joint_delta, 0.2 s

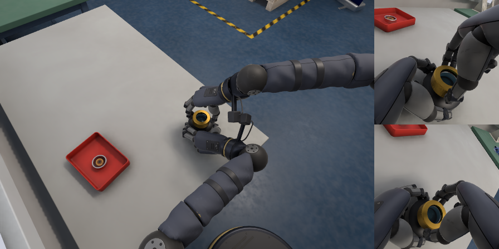R joints 99 32 -104 88 83 -47 25, 625 -70 912, 0 -1 -100, 80 60 0, 57, tips 15 11 125, 24 83 126, 6 82 125, -10 40 66, -22 39 60. L joints 69 5 -90 91 7 -97 162, 615 -65 872, 70 -41 -59, -50 -87 0, 78, tips 15 -1 124, 24 -95 125, 6 -94 125, -10 -43 56, -22 -42 51. Torso joints 611. Camera 376 189 1458, 40 -32 -86, -59 -81 3

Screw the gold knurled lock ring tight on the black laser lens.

R501498500516449483592482t502527496i498487499m500486497r500500497l501500497 L500499498498500500499485t501454492i498526499m499522497r499500500l501500500
